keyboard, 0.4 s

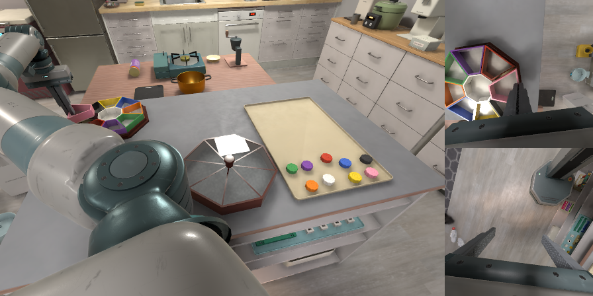R 526 242 -250, 0 100 0, -47 0 88, 128. L -591 452 668, 0 100 0, -93 0 -38, 2. Base. Head 62 44. Camera 537, 0 70 72, 100 0 0

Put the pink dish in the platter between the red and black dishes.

L> d1 f12
